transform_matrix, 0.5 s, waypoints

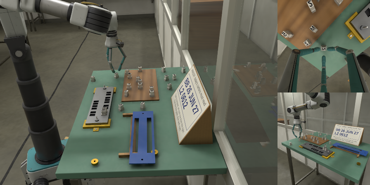R 476 -30 53, -1 0 -100, -99 10 1, 30, tips 0 -22 200, 19 10 199, -19 11 199. Base. Camera 188 -1366 680, 26 82 -50, 94 -33 -5
matrix: -0.101 -0.995 -0.008 0.476 -0.995 0.101 -0.004 -0.030 0.005 0.007 -1.000 0.053; gripper: 0.030; thumb: 0.000 -0.022 0.200; index: 0.019 0.010 0.199; middle: -0.019 0.011 0.199
base: 0.000 0.000 0.000

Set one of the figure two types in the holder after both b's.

matrix: -0.102 -0.995 -0.003 0.476 -0.995 0.102 -0.001 -0.030 0.001 0.003 -1.000 0.033; thumb: 0.000 -0.021 0.200
